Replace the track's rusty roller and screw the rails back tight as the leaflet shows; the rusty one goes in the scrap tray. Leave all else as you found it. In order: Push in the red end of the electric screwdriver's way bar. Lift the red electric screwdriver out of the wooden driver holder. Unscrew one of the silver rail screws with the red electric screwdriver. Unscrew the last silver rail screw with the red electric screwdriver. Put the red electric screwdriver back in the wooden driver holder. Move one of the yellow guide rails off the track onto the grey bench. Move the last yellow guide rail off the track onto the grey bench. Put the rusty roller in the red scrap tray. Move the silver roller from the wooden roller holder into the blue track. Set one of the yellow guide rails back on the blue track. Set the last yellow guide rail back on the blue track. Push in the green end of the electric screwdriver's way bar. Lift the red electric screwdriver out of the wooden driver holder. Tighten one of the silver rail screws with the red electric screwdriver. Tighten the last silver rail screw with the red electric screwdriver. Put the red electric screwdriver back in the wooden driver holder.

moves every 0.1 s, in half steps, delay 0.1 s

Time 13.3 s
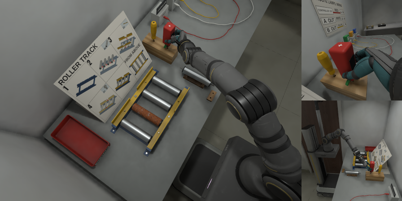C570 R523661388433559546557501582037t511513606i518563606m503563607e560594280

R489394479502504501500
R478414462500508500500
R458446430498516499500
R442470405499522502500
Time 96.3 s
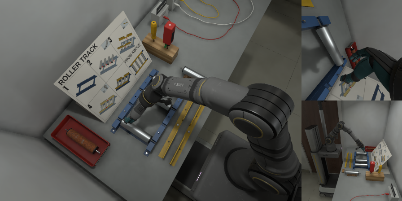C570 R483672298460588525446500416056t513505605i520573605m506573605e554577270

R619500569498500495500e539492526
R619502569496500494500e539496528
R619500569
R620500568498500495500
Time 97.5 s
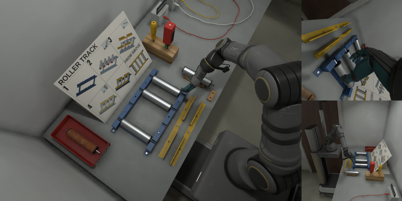C570 R547673334467592522445500416056t513505605i520573605m506573605e572582288

R586532567499500497500
R565536559
R542532546
R528524532
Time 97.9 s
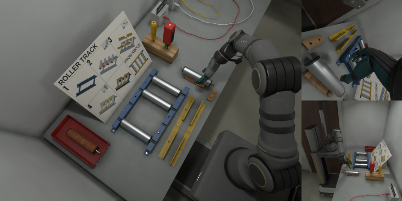C570 R562678345468592520446500416056t513505605i520573605m506573605e576592296

R517514522
R510508513
R504504506
hold
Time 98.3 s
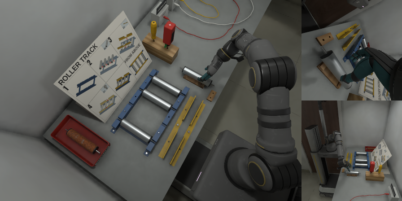C570 R565681349468592521445500416056t513505605i520573605m506573605e577595298

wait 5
R498500499
hold
hold
R492514503t500504500i500496500m500496500
R489530506t500508500
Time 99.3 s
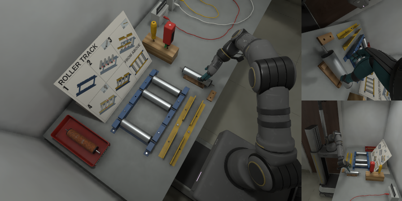C570 R565681349468592521445500416056t513505605i520573605m506573605e577595299

R483546511t500501500i500498500m500498500
R482550514t500505500i500497500m500497500
R484548513t500499500i500499500m500499500
R487540510
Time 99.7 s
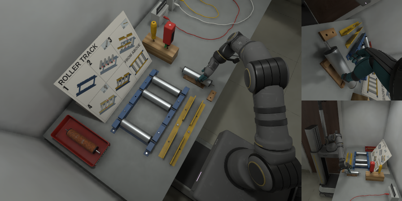C570 R563688351468592521445500416048t513509605i520570605m506570605e577600301

R492526505m500501500
hold
hold
hold
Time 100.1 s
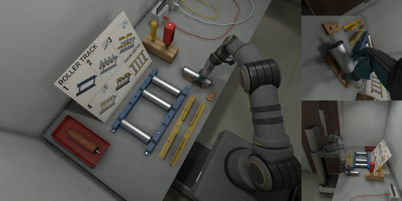C570 R561693352468592521445500416047t513509605i520569605m506569605e577604303

Rt500502500i500497500m500497500
Rt500504500i500495500m500495500
Rt500504500m500495500
Rt500505500i500495500m500495500
Rt500505500i500495500m500495500
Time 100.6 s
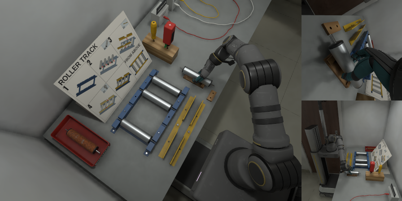C570 R561693352468592521445500416041t513512605i520565605m506565605e576604303

Ri500495500m500495500
Rt500501500i500499500m500499500
Rt500511498i500495499m499495498
Rt501521495i499491498m499491497
Rt502528492i499487497m499487496
R500496500t502526492
R500484500t503527491i499485496m500485495
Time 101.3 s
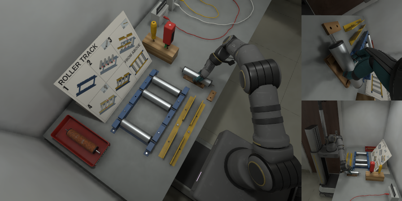C570 R561693352468592521445500416032t513517604i520561605m505562605e576604303

R500468500
R500448500t502527492
R498436499
R498434499
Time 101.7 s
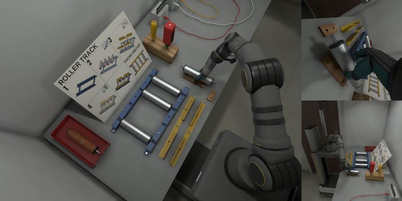C570 R561687352468592521445500416032t513517604i520561605m506561605e576602302

R498444499
R500464500
hold
hold
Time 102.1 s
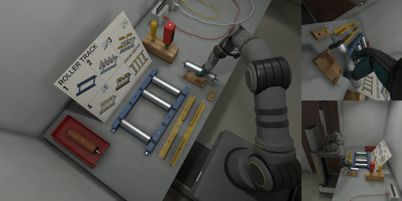C570 R561679352468592521445500416032t513516605i520561605m506561605e576596299

hold
R482496485e499484491
R463492469501500503500
R435488447
R415486431503500503500
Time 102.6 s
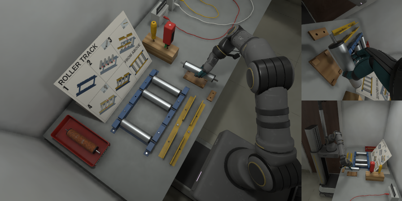C570 R559678350468592521445500416032t513516605i520561605m506561605e576594298

R401488419
R396492415
R394494414
R394496414
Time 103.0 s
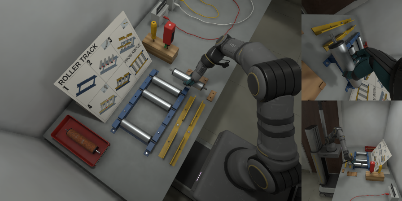C570 R543677338466591523445501416032t513516605i520561605m506561605e570584289

R393498411
R393498411
R393498411
R395498412
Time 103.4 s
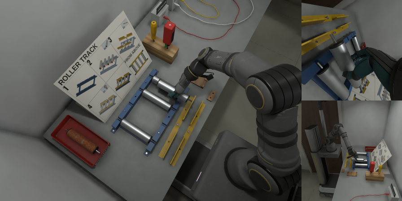C570 R524677323467592523445501416032t513516605i520561605m506561605e564578281

R395498412
R396500415
R410512427
R430524443
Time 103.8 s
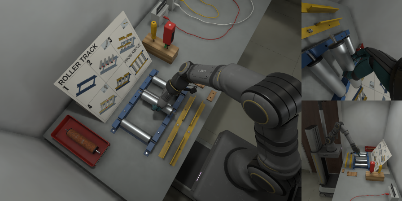C570 R505677308467592522445501416032t513516605i520561605m506561605e559576274

R458534464
R480536484
R495528496
R502520501
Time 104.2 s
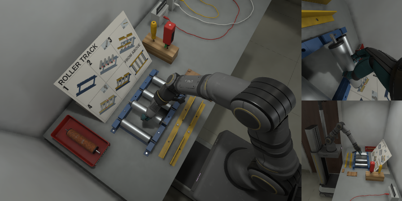C570 R496682300467592522445500416032t513516605i520561605m506561605e555578273

hold
hold
R500500500
hold
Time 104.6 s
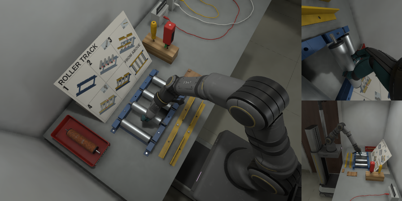C570 R496685300466592522445500416032t513516605i520561605m506561605e554580274

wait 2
R500508500
R500518500501500503500t503528491i498485496m499487495
R499524502e499514519
R501524503
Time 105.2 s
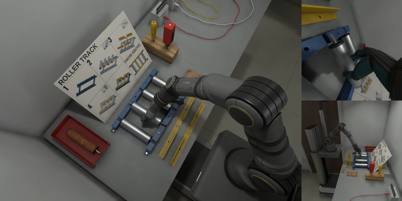C570 R496686300466591522445500416032t513516605i520561605m506561605e553581275

R501522503
R500520500
R500514500
hold
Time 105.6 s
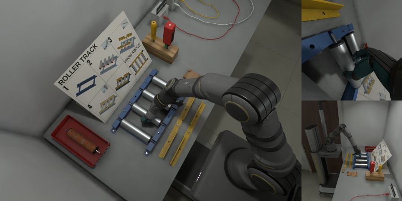C570 R496691300465591523445500416031t514516605i520560605m506561605e553583278

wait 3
Rt501515497i499493498m500493498
Rt501500500i500499500m500499500
Rt500499500i500501500m500501500
Rt500499500i500502500m500502500
Rt500499500i500502500m500502500
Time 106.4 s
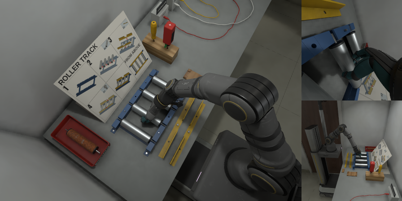C570 R496691300465591523445500416036t514513605i520563605m506563605e552584278

Rt500498500i500503500m500503500
Rt500492499i500508500m500508500
Rt499493500i500508500m500508500
Rt499495500
Rt499499500
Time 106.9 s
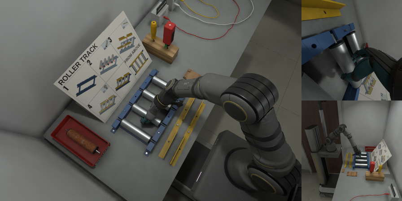C570 R496691300465591523445500416048t514508604i520569605m506569605e552584278

hold
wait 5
R504490500
R510474495
R516460491
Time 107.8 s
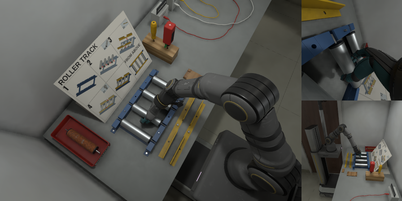C570 R496691300465591523445500416052t513507604i520571605m506572605e553583278

R518454488
R517456489
R514464491
R511474494
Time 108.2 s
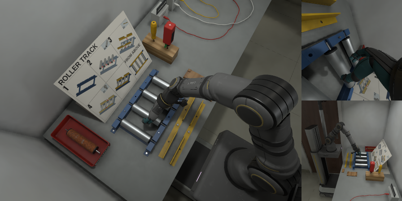C570 R499683298465591523445500416052t513507604i520571605m506572605e556578274

R506482496
R503488499
hold
hold
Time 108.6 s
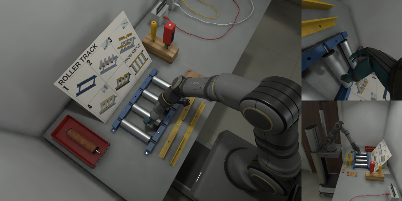C570 R500680297465591523445500416052t513507604i520571605m506572605e558575272

hold
B499500500
B491500500
B477500500
B468500500
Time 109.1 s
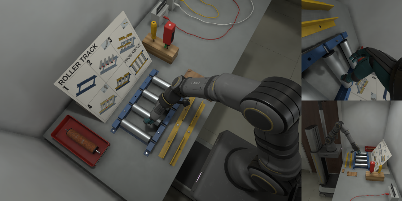C570 R502680296466591523445500416052t513507604i520571605m506572605e562575269

B471500500
B484500500
hold
hold
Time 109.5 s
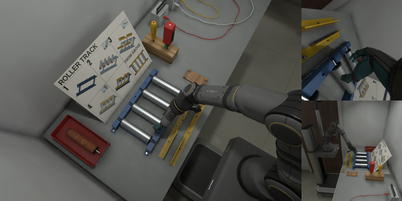C570 R511679290465591523445500416052t513507604i520571605m506572605e568575265

hold
hold
hold
hold
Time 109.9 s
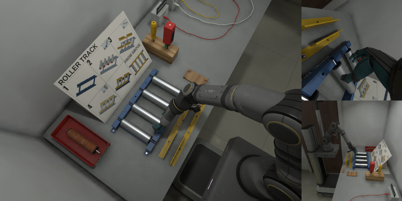C570 R510680291465591523445500416052t513507604i520571605m506572605e568575265

R506498502496506499500t500503500i500497500m500498500
R514498503492512499500t500508500i500492500m500492500
R524496505485522499500t500512500i500488500m500488500
R531496508482528497500t500501500i500498500m500497500
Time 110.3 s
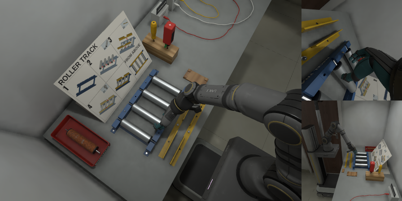C570 R512680291467592521440497420038t513513605i520564605m506565605e569575265

R538494508478534496500t500509499i499496500m499496499
R539494509476536495500t500501500m500497500
R541494510474538496500t500504500i500495500m500495500
R543494510474538496500t500502500i500498500m500499500
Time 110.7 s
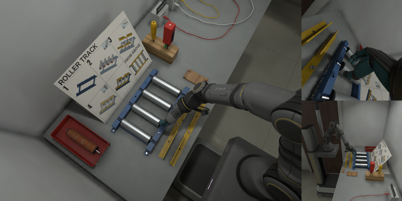C570 R518679292473595516427490433030t513518604i520561605m505561605e572573265

R543494510474538496500t501516496i499492498m500493498
R543496510474538496500t500501500i500499500m500499500
R543496510474540496500t500505499i500497499m500497499
R543494510474540496500t499494502i501503501m500502501
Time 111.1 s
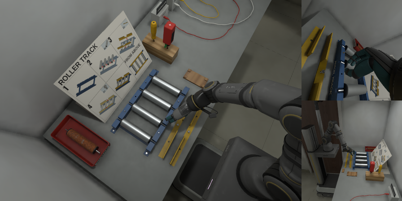C570 R526678293477597506413482454019t513525603i519556605m506557604e575572265

R543494510474538494500
R543494510476538495500
R541494510476538495500
R541496510475538497500
